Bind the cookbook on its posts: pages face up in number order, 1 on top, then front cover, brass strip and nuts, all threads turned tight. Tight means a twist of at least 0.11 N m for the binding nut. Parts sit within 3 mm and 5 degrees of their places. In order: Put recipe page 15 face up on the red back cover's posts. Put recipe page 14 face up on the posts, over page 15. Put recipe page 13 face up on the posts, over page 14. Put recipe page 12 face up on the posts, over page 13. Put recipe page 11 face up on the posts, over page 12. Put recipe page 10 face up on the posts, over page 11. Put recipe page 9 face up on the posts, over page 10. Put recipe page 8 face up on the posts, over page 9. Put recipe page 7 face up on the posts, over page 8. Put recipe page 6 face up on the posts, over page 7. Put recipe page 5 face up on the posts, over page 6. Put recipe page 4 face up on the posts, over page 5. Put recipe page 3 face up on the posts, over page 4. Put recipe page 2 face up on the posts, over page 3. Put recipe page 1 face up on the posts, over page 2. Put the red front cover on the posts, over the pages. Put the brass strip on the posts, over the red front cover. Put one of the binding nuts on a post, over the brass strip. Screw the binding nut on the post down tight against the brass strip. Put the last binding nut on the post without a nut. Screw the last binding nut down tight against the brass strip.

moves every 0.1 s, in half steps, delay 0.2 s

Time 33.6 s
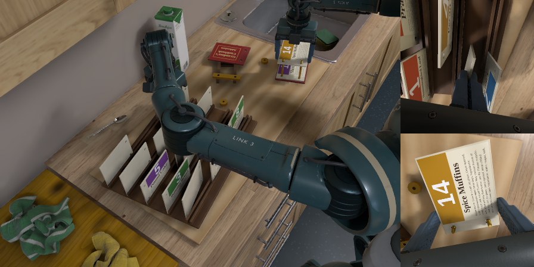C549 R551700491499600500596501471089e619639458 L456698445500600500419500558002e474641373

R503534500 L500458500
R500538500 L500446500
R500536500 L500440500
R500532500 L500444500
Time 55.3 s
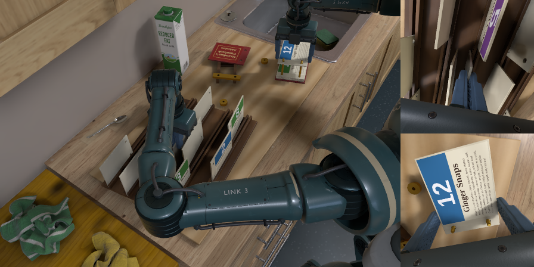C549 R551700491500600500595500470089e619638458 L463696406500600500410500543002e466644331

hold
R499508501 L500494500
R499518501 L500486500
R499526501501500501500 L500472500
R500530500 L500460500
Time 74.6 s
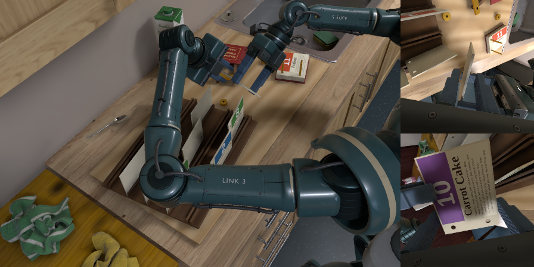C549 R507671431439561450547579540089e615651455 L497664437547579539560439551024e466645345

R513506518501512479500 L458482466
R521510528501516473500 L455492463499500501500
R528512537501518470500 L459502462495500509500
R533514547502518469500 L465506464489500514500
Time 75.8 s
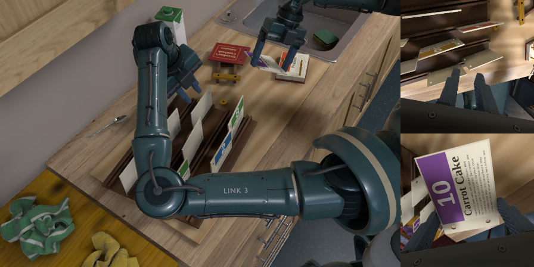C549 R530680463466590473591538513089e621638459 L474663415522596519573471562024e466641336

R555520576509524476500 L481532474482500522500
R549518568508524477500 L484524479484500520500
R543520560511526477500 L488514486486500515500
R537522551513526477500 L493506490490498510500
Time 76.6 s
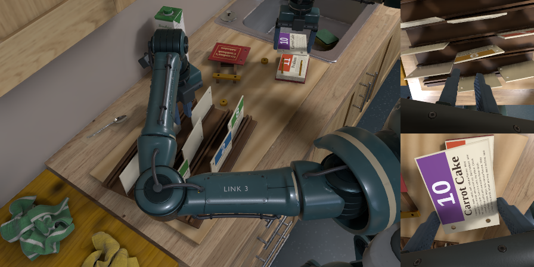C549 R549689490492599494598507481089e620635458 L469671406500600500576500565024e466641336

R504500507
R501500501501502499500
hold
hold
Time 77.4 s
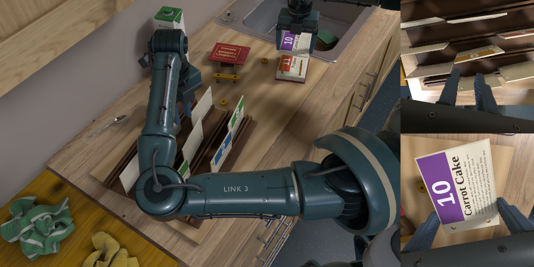C549 R552693492500600500596500471089e619635457 L468671406500600500576500565024e466641336

R498514496
R499516499
R499516499
R500516500
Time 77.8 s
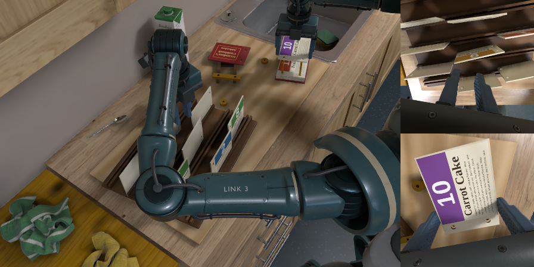C549 R551696491500600500596500471089e619637458 L468671406500600500576500565024e466641336

R500514500
R500512500
R500506500
hold
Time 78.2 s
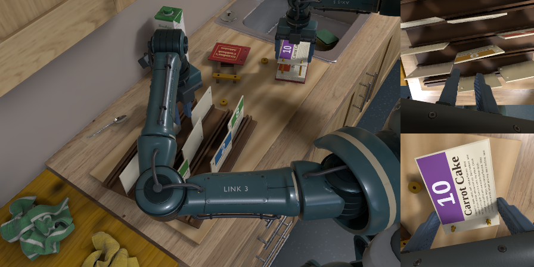C549 R551700491500600500596500471089e619639458 L468671407500600500576500565024e466641336

hold
R500510500
R500522500
R500532500
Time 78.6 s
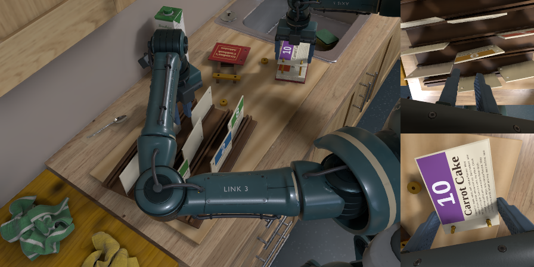C549 R551701491500600500596500471089e619640458 L468671406500600500576500565024e466641336

R500538500
R501532501
R501524501500500500512
R500514500
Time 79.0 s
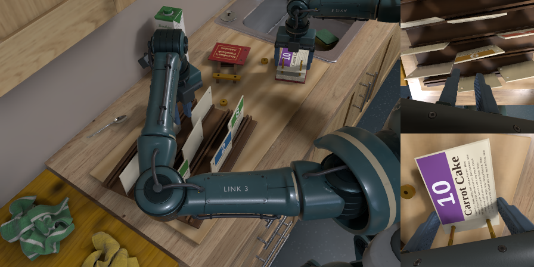C549 R551707491500600500596500471089e618643458 L468671407500600500576500565024e466641336

R499506499
R500502500
hold
hold
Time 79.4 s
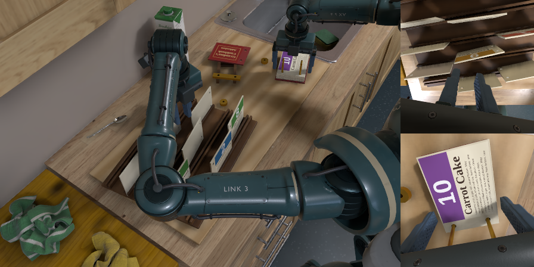C549 R551710491500600500596500471101e618644458 L468671406500600500576500565024e466641336

hold
Re497490500 L501516501500496500500
L503536503500492500500
L503558503500486500500
L506572503500482500500
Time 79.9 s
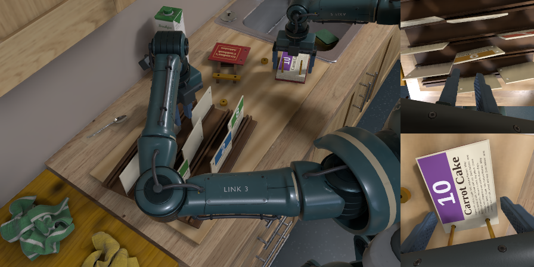C549 R551710491500600500596500471101e618644458 L469673407500600500575500566024e466641336

L506560503500484500500
L503538503500482500500
L501516501500458500500
L501504501501428499500
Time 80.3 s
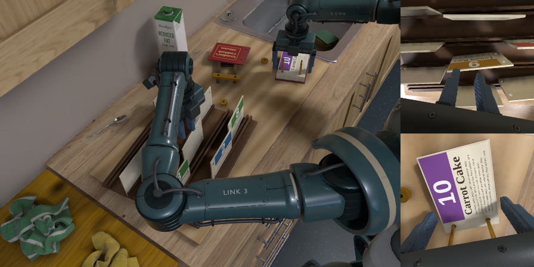C549 R551710491500600500596500471101e618643458 L470687407500600500564500576024e466645334

L501500501501408499500
L500500500500396500500e499492499
L500500500500392500500
L500498500500392500500
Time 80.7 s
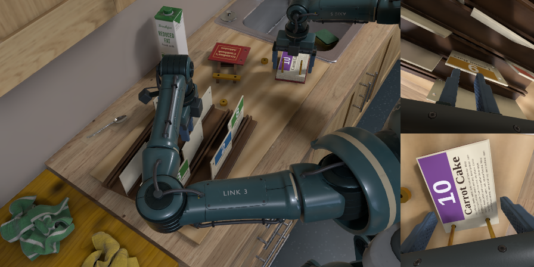C549 R551710491500600500596500471101e618643458 L470688407500600500515500599024e466645334

L500500500501394499500
L500500500501394499500
L501500499499402499500
L500500500499416499500
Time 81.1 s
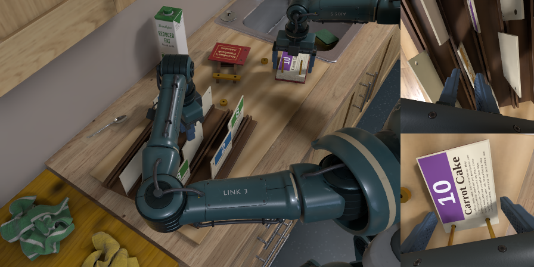C549 R551710491500600500596500471101e618643458 L470688408500600501438500578024e466645334

L500500500500448500500
hold
hold
hold
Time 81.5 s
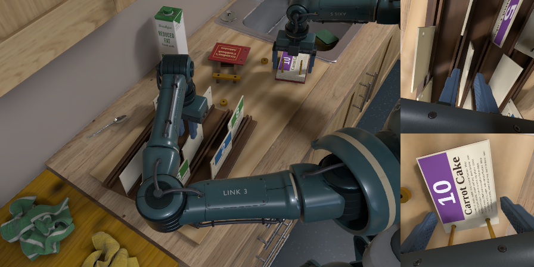C549 R551710491500600500596500471101e618643458 L470688407500600500408500538024e466645334

L499512501500500500494
L499526501
L500538500500502500500
L500542500
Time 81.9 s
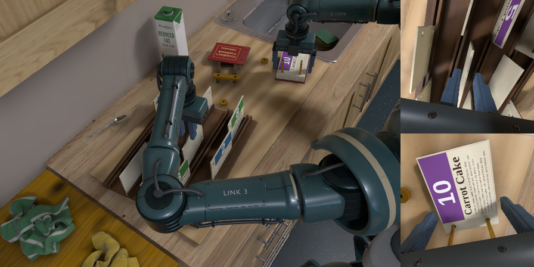C549 R551710491500600500596500471101e618643458 L470689408500600500408500538018e466645334

L500532500
L500520500500500500482
L501510501
L500506500
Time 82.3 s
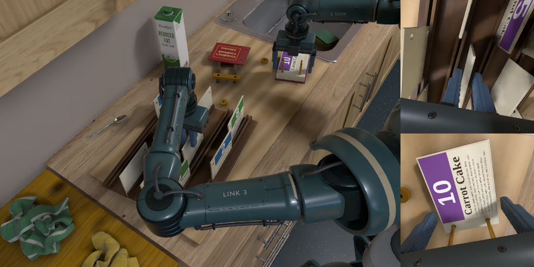C549 R551710491500600500596500471101e618643458 L470697408500600500408500539014e466647333

hold
hold
R500494500 L500494500
R500486500 L500484500
R500472500 L500464500
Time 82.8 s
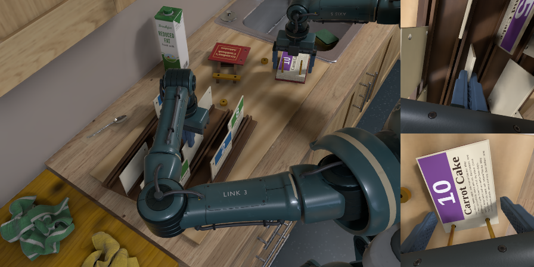C549 R551710491500600500596500471101e618643458 L470698408500600500408500539002e466648333

R499460499499498501500 L500446500e499484501
R497448494496492504500 L500430500e497474506
R494442489493488507500 L501424499e499476510
R492444485492484512500 L501428499e499484513
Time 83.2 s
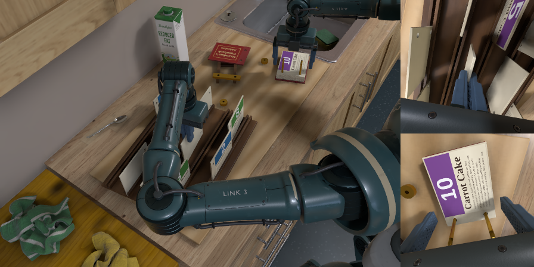C549 R551704491499600500596501472101e619640458 L470690408500600500408500539002e466646333

R489454479490482513500 L500442500
R488466472491480516500 L500460500
R488476469491480516500 L500476500500506500500
R485480464491480516500 L500488500500536500500
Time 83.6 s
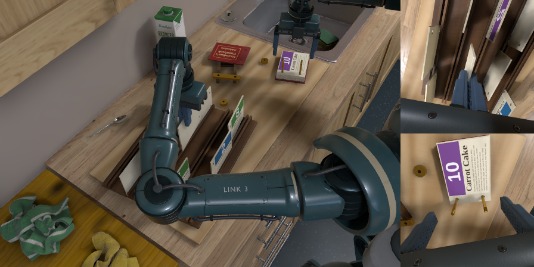C549 R550693487492599494598507483101e622636459 L470675407500600500408500539002e466642336

R482482458491482516500 L500496500500568500500
R479482453491482516500 L500500500500590500500
R479478450492480517500 L500500500499602501500
R477476446492480520500 L500500500500608503500
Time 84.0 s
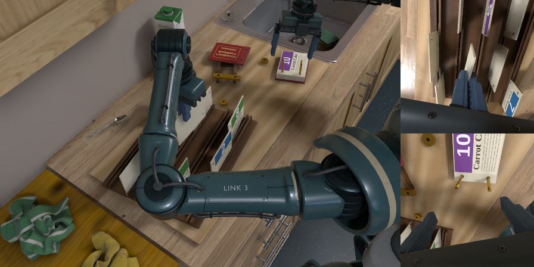C549 R546687478480597484598520498101e627636460 L470672407500600500428500569002e466641337

R477474443493482519500 L500500500501608501500e501498499
R476474438493482519500 L500500500500608500500
R476474438493482519500 L500500500500604500500
R476474438493482519500 L499502501500600500500
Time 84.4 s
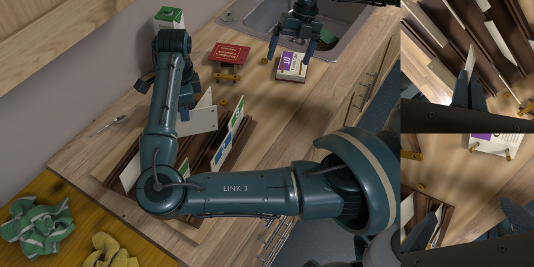C549 R541682467471593476594532510101e630637461 L470672407500600500491500600002e466641337

R477474440495484520500 L501500501500584500500
R476474441495484520500 L510498507506552497500
R477474443496482521500 L524498515510520490500e498498496
R479476447496482521500 L543496527515508481500e499498499
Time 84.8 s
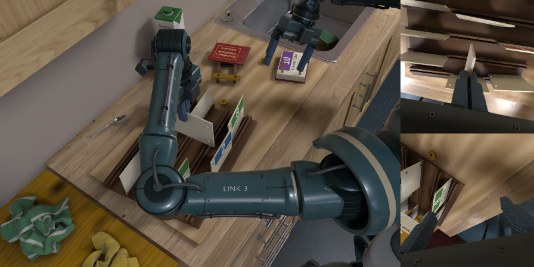C549 R535676452460586467585548521101e631639461 L470672408501600501563499578002e466642337

R480478451496484521500 L565494542522508477500e500504503
R480482457496486521500 L581492551523508475500e500508511
R480484460498486523500 L591490555525508474500e502510521
R479492461498486523500 L592490557525508474500e501510520
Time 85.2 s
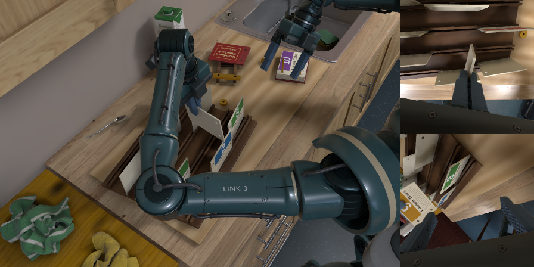C549 R530671440452578459573561530101e631642461 L482671415515598514568480571002e466643338

R478498462498486523500 L592490557525508474500e502512524
R481498468498486523500 L582488553525508474500e502514521
R485496478499486521500 L572488546526506475500e502514513
R491496486501490517500 L552492532521504481500
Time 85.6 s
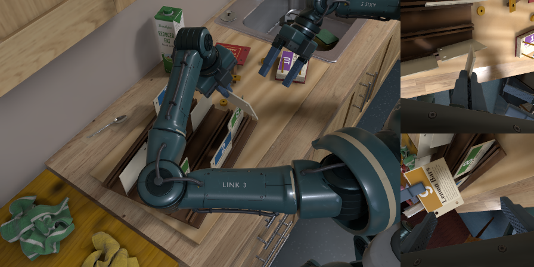C549 R526669432444568453558573536101e630647461 L502668428535589529565455561002e466645344

R497496492500496511500 L530496517515504487500
R500496497 L514496508
R500500500
hold
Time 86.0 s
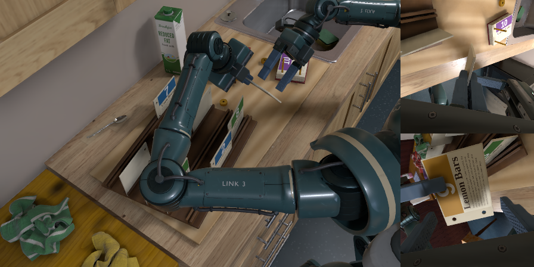C549 R524668429440562450547579540101e630651461 L511667434546580539560439552002e466647344

R500502500500498500500
hold
hold
R494506495
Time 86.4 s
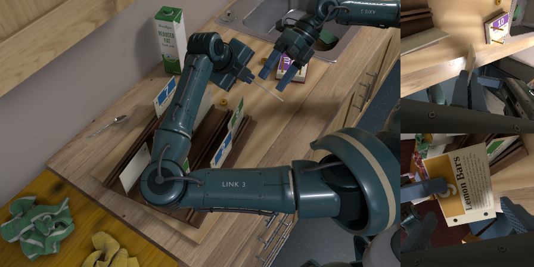C549 R524668429440562449547579540101e630651461 L512667434547579540560439551002e466648344

R488512489
R485516486
R488514489500502503483
R493508493
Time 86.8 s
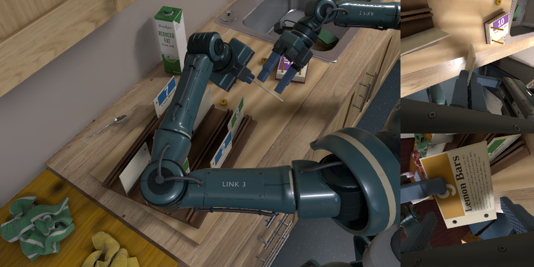C549 R522670427440562449547579540101e628652460 L512667434547579540560439551002e466648344

R497502497 L500500500
hold
hold
R500502500501498499493 L500500500500500500511
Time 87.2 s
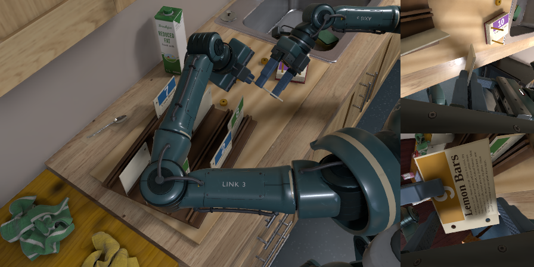C549 R521671426439561449546579540089e628653460 L512667434547579540560439551002e466648344

R500502500501498499504
hold
R500500500500500500500
hold
hold
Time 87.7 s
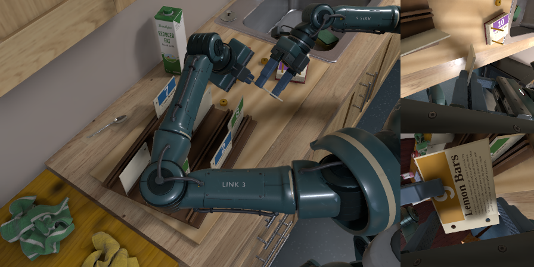C549 R521671426439561449546579540089e628653460 L511667434546579540560439551004e466648344

R500500500
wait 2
L496492496500500500511
L490482490
R502502504500504494500 L480470484
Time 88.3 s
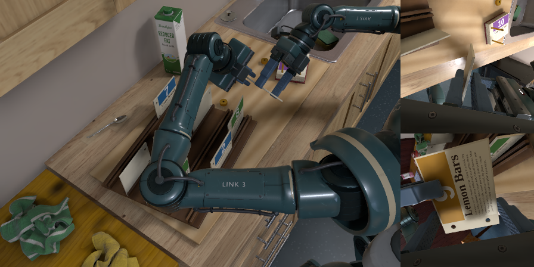C549 R521672426439561449546579540089e628653460 L511667434547579540560439551014e466647344

R505504510500508486500 L474462478496500502500
R509506520501512479500 L475470482488498510500
R515508531502516472500 L480490492481494518500
R521512542501518470500 L490514505477494522500
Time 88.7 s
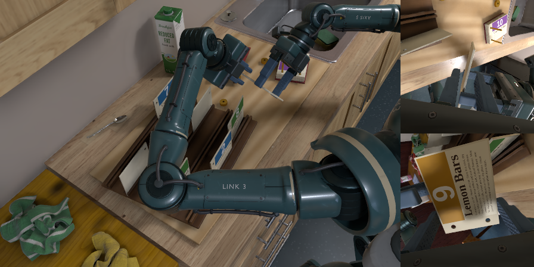C549 R521672427441564451551577538089e628651460 L508661431546580539561440552024e466646342

R523514549501518470500 L496530513475494523500
R527516559503520470500 L498540517477492525500
R532518568505520472500e507468501 L499546518477492525500e505498527
R536520578503522473500 L501556517477492525500
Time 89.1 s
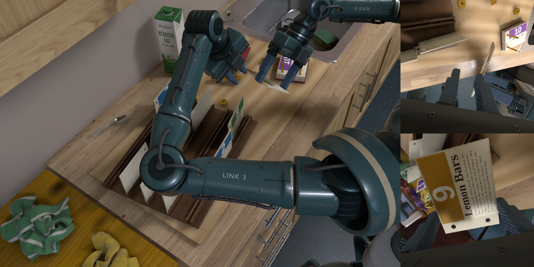C549 R526675438452578460573561530089e627643461 L505663431529592524567462564024e467642354

R539520587505522472500 L501566517477492525500
R539522589506522473500 L499572513478492523500
R539522589508524474500 L496574507481494523500
R539522587509524476500 L496556504488496516500
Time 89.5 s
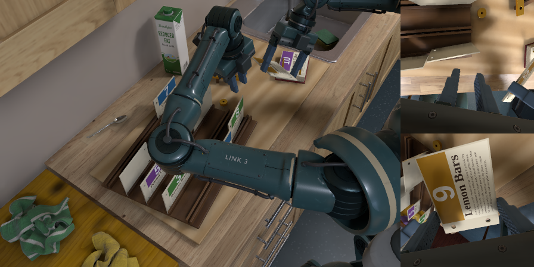C549 R534679456464588469589543518089e628638461 L505677435510599509567487573024e471643365

R539520587509524476500 L499534501493492507500
R538518580509524476500 L500516500497464503500
R533518573511524477500 L500504500500430500500
R529518563512526478500 L500498500501406499500e499492499
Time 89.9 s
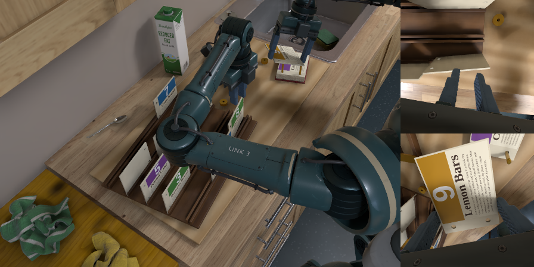C549 R543684475476595480597524502089e627636460 L504687435500600500562500579024e473645369

R526522554512526478500 L500498500500396500500
R521526545514526480500 L500500500500394500500
R515526536515524481500 L501500501501392499500
R511516524511520486500 L500500500501392499500
